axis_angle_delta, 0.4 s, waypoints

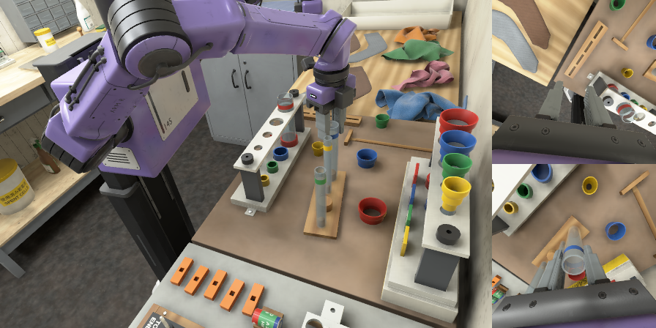R 499 15 154, 0 -1 -100, 61 79 0, 33. L 410 317 236, 0 1 -100, 22 -98 -1, 37. Base. Camera 579 -599 583, -35 70 -63, 93 32 -16

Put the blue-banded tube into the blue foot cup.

right position: -0.1 0.0 3.3; gripper: 2.7
base: 0.0 0.0 0.0
